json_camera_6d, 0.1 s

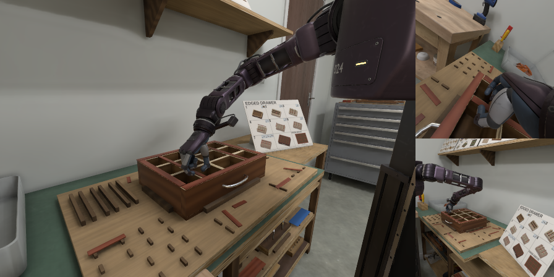R -27 96 509, 11 99 12, -72 16 -67, 13, tips 14 21 91, 14 57 92, 5 36 62, -8 34 54, -19 33 47. Base. Camera 322, 0 -97 -25
{"arm": {"position": [-0.027, 0.096, 0.509], "rotation": [0.680, 0.014, -0.733, -0.725, 0.165, -0.669], "gripper": 0.013, "thumb": [0.014, 0.021, 0.091], "index": [0.014, 0.057, 0.092], "middle": [0.005, 0.036, 0.062], "ring": [-0.008, 0.034, 0.054], "little": [-0.019, 0.033, 0.047]}, "base": [0.000, 0.000, 0.000]}

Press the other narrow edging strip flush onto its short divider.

{"arm": {"position": [-0.026, 0.086, 0.507], "rotation": [0.679, 0.013, -0.734, -0.725, 0.165, -0.669], "gripper": 0.014, "thumb": [0.014, 0.021, 0.091], "index": [0.014, 0.057, 0.092], "middle": [0.005, 0.037, 0.062], "ring": [-0.008, 0.034, 0.055], "little": [-0.018, 0.033, 0.048]}, "base": [0.000, 0.000, 0.000]}
